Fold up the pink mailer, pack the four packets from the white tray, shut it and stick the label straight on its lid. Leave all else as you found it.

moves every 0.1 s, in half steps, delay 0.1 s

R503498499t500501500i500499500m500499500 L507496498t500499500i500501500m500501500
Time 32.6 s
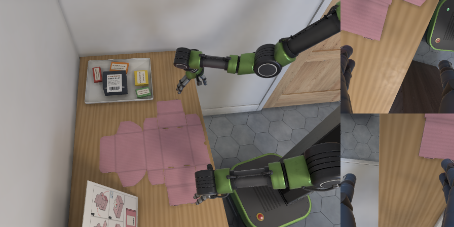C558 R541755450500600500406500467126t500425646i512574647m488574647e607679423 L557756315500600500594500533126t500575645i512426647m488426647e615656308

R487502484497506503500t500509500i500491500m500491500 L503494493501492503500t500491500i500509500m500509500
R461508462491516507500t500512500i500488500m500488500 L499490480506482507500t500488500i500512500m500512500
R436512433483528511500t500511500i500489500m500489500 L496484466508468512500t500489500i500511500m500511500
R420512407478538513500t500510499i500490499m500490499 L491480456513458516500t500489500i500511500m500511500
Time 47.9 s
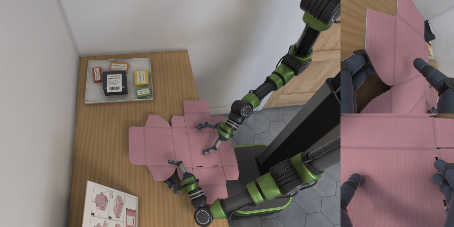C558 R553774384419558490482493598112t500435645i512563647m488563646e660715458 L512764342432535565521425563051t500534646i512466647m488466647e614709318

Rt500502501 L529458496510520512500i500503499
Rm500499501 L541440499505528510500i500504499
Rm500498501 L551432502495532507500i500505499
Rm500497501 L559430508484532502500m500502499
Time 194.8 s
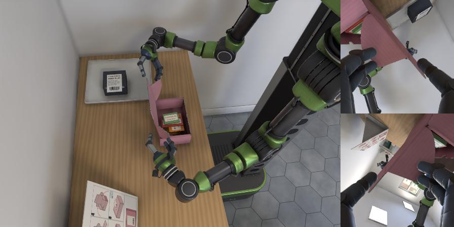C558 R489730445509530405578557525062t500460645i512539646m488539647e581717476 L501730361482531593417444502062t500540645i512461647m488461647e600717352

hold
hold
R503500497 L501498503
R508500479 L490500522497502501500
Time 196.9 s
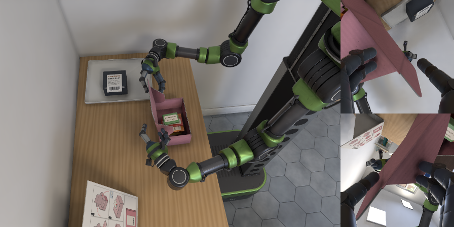C558 R493731423515532406577555531055t500466645i512541647m488534647e585718472 L495731373484531594417444504062t500540645i512461647m488461647e598717353

R503512497501484509500t500500501i500499499m500499500
R505512498501482509500t500503499i500495499m500497499
R505512498500482511500i500496499m500498499
R505512498500484511500t500506498i500494499m500495499
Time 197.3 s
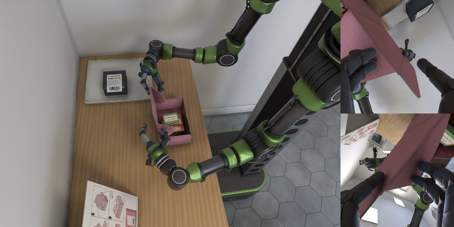C558 R494733423521533408572559538046t500471646i512539647m488529647e580717472 L495731373484531594417444504062t500540645i512461647m488461646e598717353

R503508497499488508500i500494500
hold
R503502499m500498500
Ri500495500
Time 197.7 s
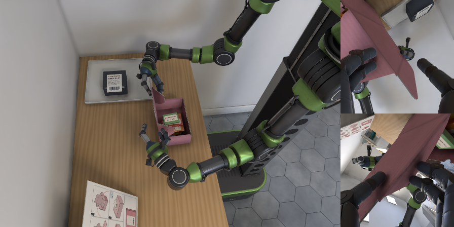C558 R494734422527534410566562543040t500474644i512537646m488525646e576716472 L495731373484531594417444504062t500540645i512461647m488461646e598717353

Rt500504500
Rt500505500i500495500m500498500
Rt500506499i500494499m500497500
Rt500507499i500492499m500496500
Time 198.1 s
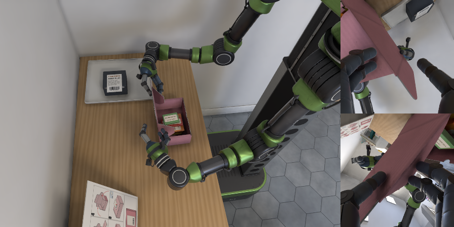C558 R494734422527534410566562543038t500475645i512536647m488524646e576716472 L495731373484531594417444504062t500540645i512461647m488461646e598717353

Rt500507498i500490498m500496499
Rt500508498i500489498m500496499
Rt500508498i500488498m500495499
Rt500508498i500488498
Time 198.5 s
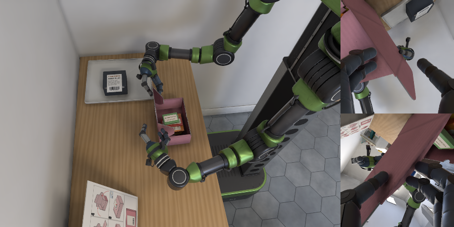C558 R494735422527534410566562543031t500479644i512534646m488519645e576716472 L495731373484531594417444504062t500540645i512461647m488461646e598717353

Rt500508498i500487498m500495499 Lm500502501
Rt500508498i500487498m500495499
Rt500509498i500486498m500495499
Rt500509497i500486497m500495499 Lm500501500
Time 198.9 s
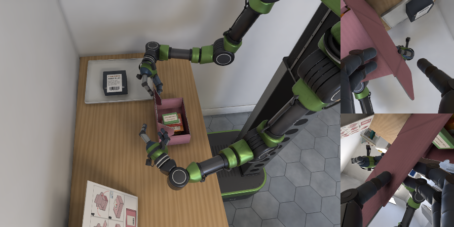C558 R494735422527534410566562543022t500483643i512531646m488514644e576716472 L495731373484531594417444504062t500540645i512461647m488461647e598717353

Rt500509497i500485497m500495499
Rt500509497i500485496m500495499
Rt500509497i500485496m500495499
Rt500510497i500485496m500495499
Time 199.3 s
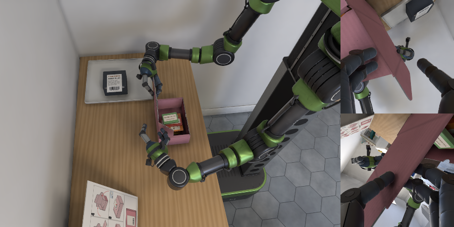C558 R494735422527534410566562543012t500488642i512526646m488509643e576716472 L495731373484530594417444504061t500540645i512461647m488462647e598717353

Rt500510496i500483495 Lm500499500
Rt500511496i500482495m500495498
Rt500512495i500481494m500494497 Lm500499499
Rt500513495i500481494m500493497
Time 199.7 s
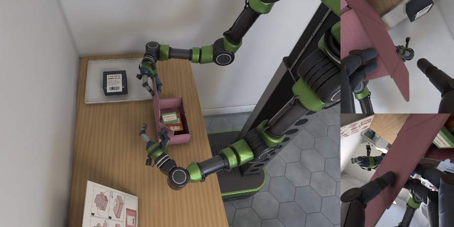C558 R494735422527534410566562543009t500490643i512524646m488506643e576716472 L495731373484530594417444504062t500540645i512461647m488462647e598717353

Rt500513495i500481494m500492497
Rt500514494i500480493m500492496
Rt500515493m500491496
Ri500480493
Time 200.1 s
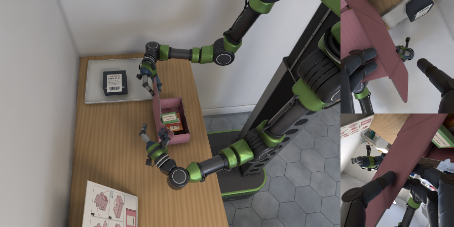C558 R494735422527534410566562543007t500490643i512523646m488506643e576716472 L495731373483530594417444504062t500540645i512461647m488461646e598717354

Lm500500501
hold
L504498500499500502500
Rt500514494i500480493m500490495 L520498503498500510500
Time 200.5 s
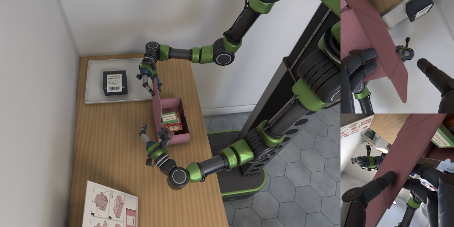C558 R494735422527534410566562543007t500490643i512523646m488506643e576716472 L495731373483530594417444503062t500540645i512461647m488461647e598717354

L536496505497498520500
L550496509496496528500
L553494512495496530500
Rt500515494m500489495 L545494517496498526500
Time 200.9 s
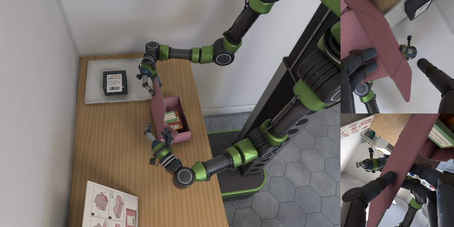C558 R494735422527534410566562543006t500490643i512520645m488505643e576716472 L500731374479530593423436504061t500540645i512461647m488462647e603718355

L531496525497500518500m500499499
L515498534498502510500m500498499
Rt500516493m500487494 L503498542499504504500
L495500545
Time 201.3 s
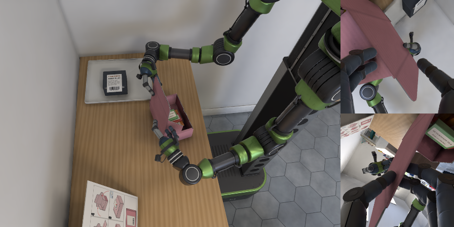C558 R494735422527534410566562543005t500490644i512519645m488506643e576716472 L504730377476530592430429505062t500540645i512461647m488461646e609719358

L495500547498504499500m500500501
L495500535
Ri500485496m500485493
L497502518m500504501
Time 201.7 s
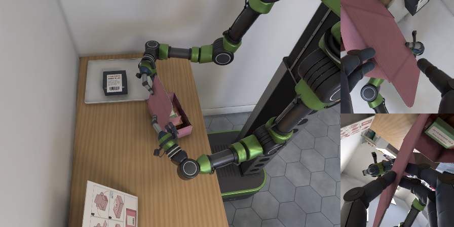C558 R493734424527534410566562543004t500491644i512518644m488507643e576716473 L504730382479532592430429508065t500540645i512459646m488457646e609719359

Li500504501m500505501
Rt500518490m500489496 L499502515m500506501
Li500505501m500507501
Lm500508501
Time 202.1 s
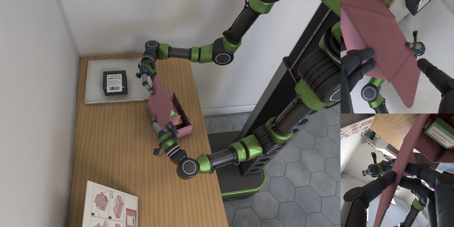C558 R493734424527534410566562543004t500492643i512518645m488507644e575716473 L504730382480533592429430509065t500540645i512458646m488457646e609718358

L500502511i500506501
L504502500m500509501
L509502486i500506501m500509501
R509500488500500500500 L516500474i500506501m500509501
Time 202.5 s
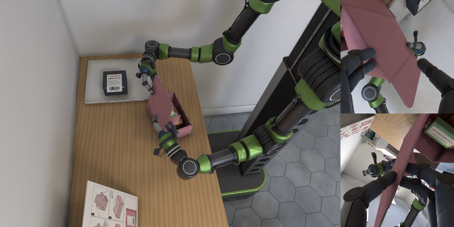C558 R493734424527534410566562543004t500492643i512518645m488507644e575716473 L504731382480533592429430509063t500540645i512460646m488459647e609719358

L522500464503494503500m500509501
L533500459501490509500i500499500m500507500
L544500457499484513500
L554502459501484515500i500496499m500499499
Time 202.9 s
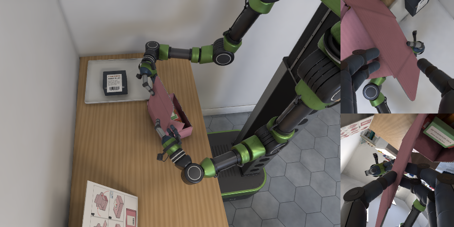C558 R494734422527534410566562543004t500492643i512518645m488507644e576716472 L507731377477531592431428507058t500540645i512465647m488466648e611719359

L559502465499484515500m500495499
L559504473m500494499
L557506481i500499500
L542506490
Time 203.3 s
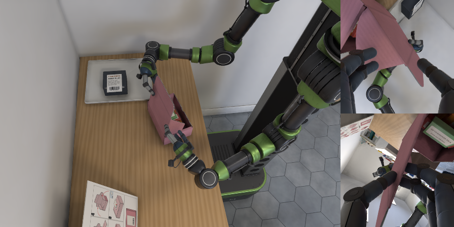C558 R494734422527534410566562543004t500492643i512518645m488507644e576716472 L516731371466530589436423501061t500540645i512461646m488463647e620719363

Lm500499500
hold
hold
hold
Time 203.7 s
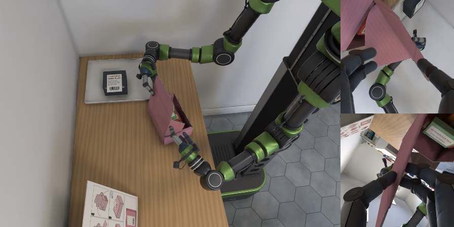C558 R494734422527534410566562543004t500492643i512518645m488507644e576716472 L520732370466530589436423501062t500540645i512461646m488461646e623718366

hold
hold
L503498499
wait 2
L497498520499498502500
L489500541497496503500
L484500558
L480500563497496503500
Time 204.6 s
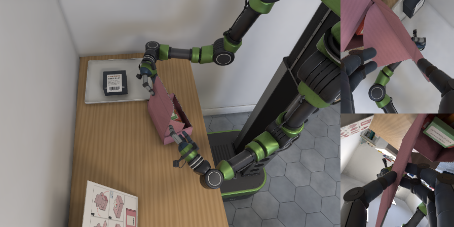C558 R494734422527534410566562543004t500492643i512518645m488507644e576716472 L519732372465530589437423501062t500540645i512461646m488461646e624718366

L478498562497498503500
L478498558497498501500
L479498556497498501500
L479498554498498499500
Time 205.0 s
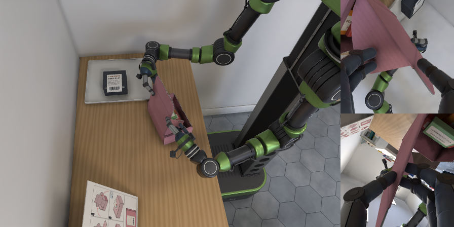C558 R494734422527534410566562543004t500492643i512518645m488507644e576716472 L516732381464531588438422502062t500540645i512461646m488461646e626718365

L487498540
L493498523
L498498510
Li500502500
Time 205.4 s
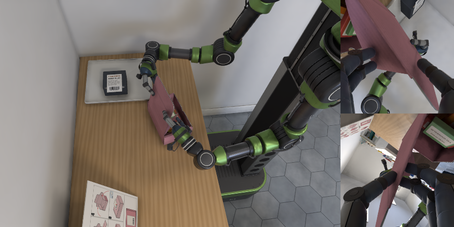C558 R494734422527534410566562543004t500492643i512518645m488507644e576716472 L513732389464532587437422502063t500540645i512459646m488461646e627718364

hold
hold
L498500499501500496500t500495500i500501500m500505500
L494502498502502490500i500500501
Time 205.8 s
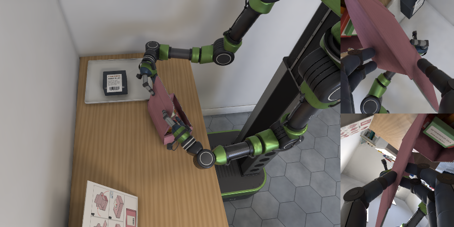C558 R494734422527534410566562543004t500492643i512518645m488507644e576716472 L513732389463532587437422502062t500540645i512460646m488461646e627718364

L493504495503502486500t500495500m500505500
L491506495504504484500t500495500m500505500
L491506495504504484500t500495500m500505500
L491506495504504484500t500495500m500500501
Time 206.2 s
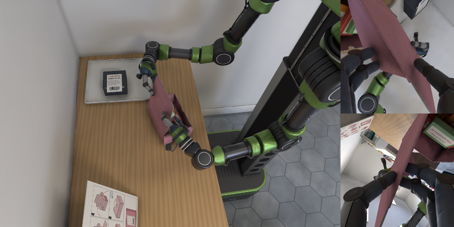C558 R494735422527534410566562543004t500492643i512518645m488507644e576716472 L511733389467533588431427502054t500534645i512459647m488466647e625718364

L492506493504502484500t500495500i500500499m500499500
L494506493504502484500t500495500
L494506493504502484500t500495500
L493506495504504484500t500495500
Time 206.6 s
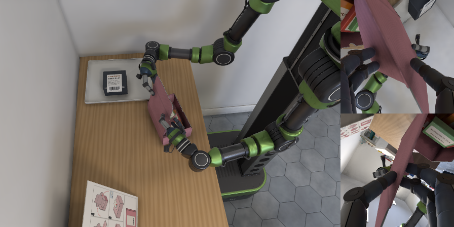C558 R494734422527534410566562543004t500492643i512518645m488507644e576716472 L510734388472534590425434502049t500528645i512459646m488465647e622718363

Lt500495500
Lt500495500m500501500
L500500500501500498500t500495500
Lt500495500
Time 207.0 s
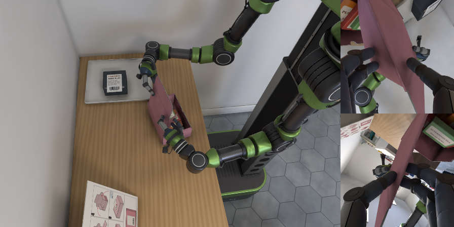C558 R494735422527534410566562543004t500492643i512518645m488507644e576716472 L509735387475534591421438502043t500522645i512459646m488464647e619719362

Lt500495500
Lt500495500m500501500
Lt500495500
Lt500499500
R504500500t500516492i500486495 L501500498500502500500t500495498i500505500m500506499
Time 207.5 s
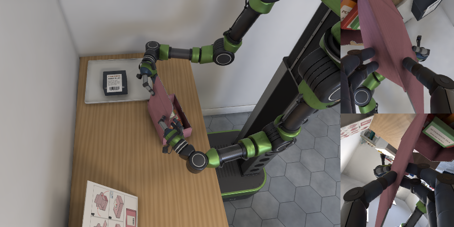C558 R494734422527534410566562543004t500492643i512518645m488507644e576716472 L509735387475534591421438502038t500516646i512459646m488464647e619719362

R506500502 L501500498500504500500t500496498
L499498497500506500500t500495498i500506500m500507499
R505498504
R505498504 L499498497500506500500
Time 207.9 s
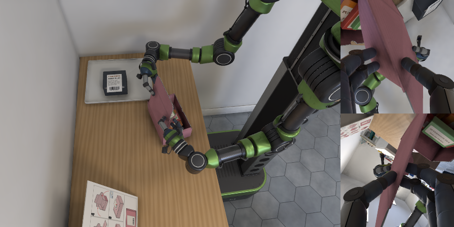C558 R494735423527534410566562543004t500492643i512518645m488507644e577716472 L509735387477534591421438503033t500514645i512461646m488466646e618719362

R507500505 L499498497500506500500t500497499i500504500
L499498497500506500500t500497499m500504500
R507500503500502500500 L501500498499508502500i500504500
R518502505 L503502497499510502500m500504500
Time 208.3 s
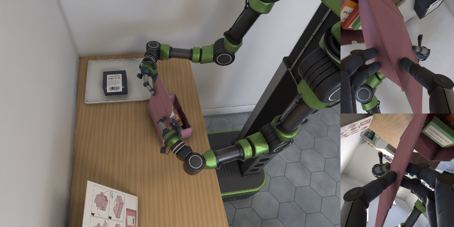C558 R495735423527534410566562543004t500492643i512518645m488507644e577716472 L509735387480534592421439506030t500512644i512463646m488468646e616719361

R528508506502500501500 L505508498497516501500t500497500
R536512505504500501500 L510512497496518499500
R543516506 L511514498496520499500t500497499i500503499
R546518503504500501500t500515492i500489496 L514516497496520499500t500497499i500504499m500504499
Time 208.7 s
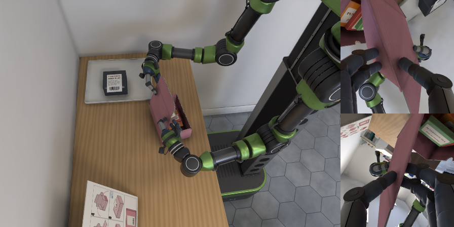C558 R498736424526535410566561543003t500492643i512517645m488507644e580717472 L509736386486535593422439512026t500510644i512465647m488469646e612719360

R549522501504500501500 L516518498496520500500
R549528500i500492497m500488494 L520522499497518501500
R549536501 L526528499497514501500t500499500i500502500
R547542501499496508500 L533534502499512508500
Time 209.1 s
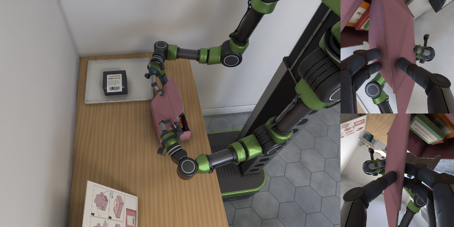C558 R504738425525537411566561544002t500492643i512514644m488509645e587718472 L512739386496537593424439522022t500507643i512468646m488469646e608718358

R544544502496492516500i500495498m500484492 L536536505498510516500m500505499
R532536500 L528528504501508515500t500499500
Rt500513494i500497499m500481491 Li500501500
Lm500505500
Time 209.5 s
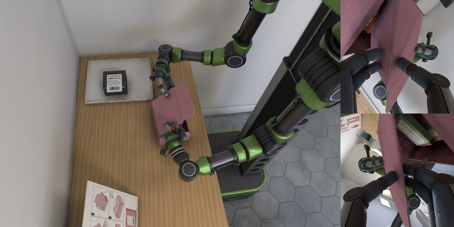C558 R510743426525537411562565545002t500493642i512512644m488511646e591718471 L516744386499538593428435526021t500507643i512469646m488469646e609719359

Lm500506500
R506506496500500500500 Lt500499500
hold
Ri500498500m500479490 Li500501500
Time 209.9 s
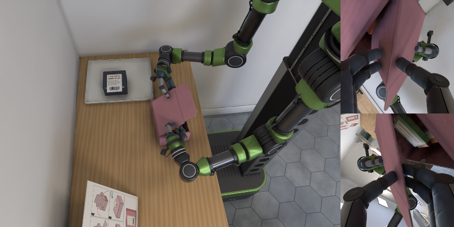C558 R511744426525537411559567545002t500493642i512512644m488512646e591718471 L517745386500537593430433527020t500506643i512469646m488469647e609719359

hold
R503504497t500515493i500497499m500478488 L504498495t500505501
R503502497 L506496490t500515502i500502501m500504500
R503500499 L506496483t500522502m500503500
R502500501 L511492483498500499500t500519501
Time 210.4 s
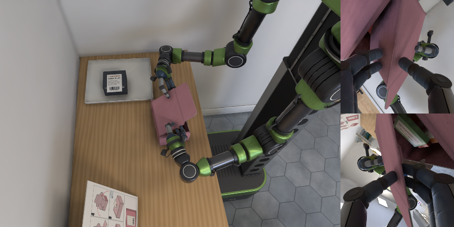C558 R511744426525537411559567545002t500493642i512512644m488512646e591718471 L518745386500537593430433527027t500514645i512471646m488469647e609719359

R501500498500498500500 L531480486491496496500
L553466495481492493500m500504499
R501502498501496498500 L572456502474488490500
R501504498501496498500t500514493m500477487 L576452510472486489500
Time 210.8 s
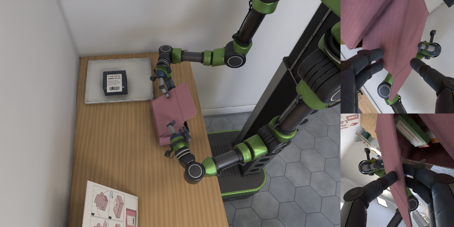C558 R511744426526537411558568545002t500493642i512512644m488512646e591718471 L523742383499543590428437529040t500529645i512472647m488472647e614719360

R500504496501494498500 L563454532468486490500m500501500
R500504496501494498500 L542460557466486487500m500499500
R500506496501494498500 L527464581466486489500
R498506495503494499500 L518468593465484491500
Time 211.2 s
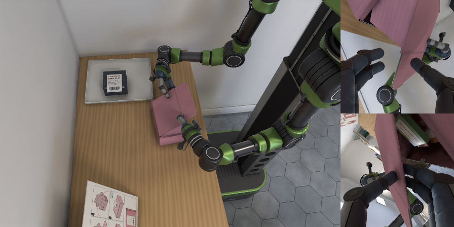C558 R511744426528537411557568546002t500493642i512512644m488512646e589718472 L532736389495559581422447534040t500529645i512472647m488473646e628718366

Rt500514494i500498500m500476487 L518468599466482500500
R498506495503496499500 L517470601467480509500
R498506495501496498500 L515472602472484517500
R498506495501496498500 L511476600474488522500
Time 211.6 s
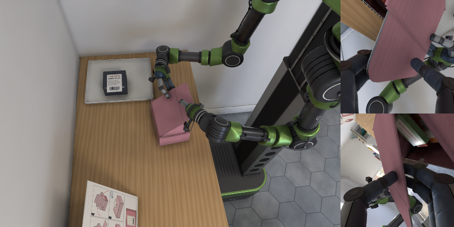C558 R511744426531537412556567548002t500493642i512512644m488512646e587718472 L534732404489573567418455536040t500529645i512472647m488472646e638716362

L503484600481496523500
Rt500513494m500475486 L498496594485500522500
L506516575490502520500
L519536550492502521500
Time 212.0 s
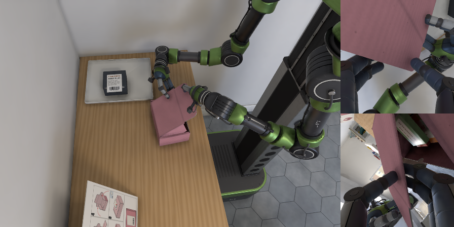C558 R511744426532537413555567549002t500493642i512512645m488512646e586718472 L535730418479578558422451539040t500529645i512472647m488472646e640715353

L528554528492502521500
R501504498 L527566514491502522500
Rm500474484 L517572506488500521500
L506576502482498519500
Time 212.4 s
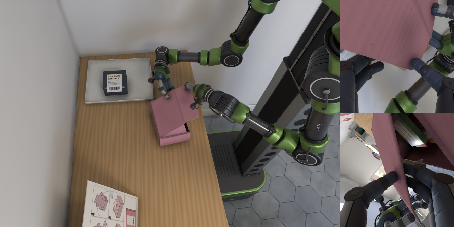C558 R511745425532537413555567549002t500494642i512512645m488513646e586718472 L538737424469578555429443542041t500530645i512472647m488472646e642714347

L488576498477498510500t500499500
L475572493473498505500t500498501
L463560490466498504500
L459548489463500507500
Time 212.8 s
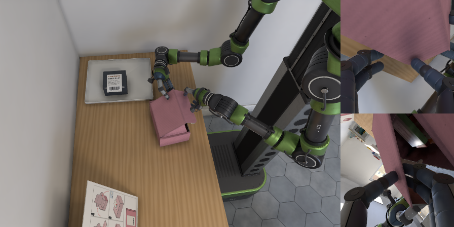C558 R510745425532538413555567549002t500494642i512512645m488513646e586718472 L536748424463582545433443548040t500530645i512472647m488472646e642713344

Rt500512495m500472483 L469530492470500506500
hold
Lt500499500
L497504497
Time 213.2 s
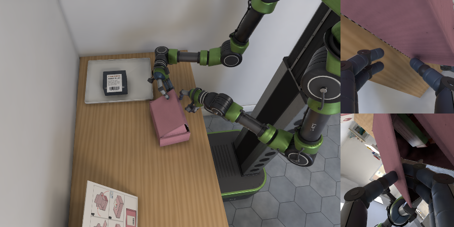C558 R510745425532537413555567549002t500493643i512512645m488513646e586718472 L531753423461586533435449556039t500528646i512472647m488472646e636715346

hold
Ri500499500m500473484
Lt500500499
R503500499501498498500
R503500499497494497500 L499502497499498502500t500501499
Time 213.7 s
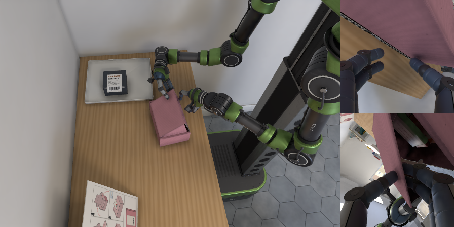C558 R510745425532537413555567549002t500493643i512512645m488512646e586718472 L531753422461586532435449557039t500528646i512472647m488472646e636715347

R501502498493488495500 L499502497501498503500t500501500
R500502500491486496500 L497504497502498505500
R500502500489484496500 L494504498
R500502500489482496500 L494506498503498503500t500501501
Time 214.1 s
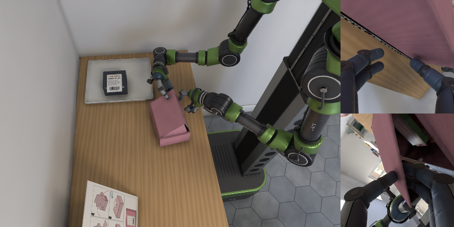C558 R510745425536535413554568550002t500493643i512512645m488512646e583717472 L530754422459586532435448556039t500528645i512472647m488472646e636715346

R500502500489482496500 L494506498503498503500
L496504499501498503500
hold
R503500499499496497500 Lt500501500
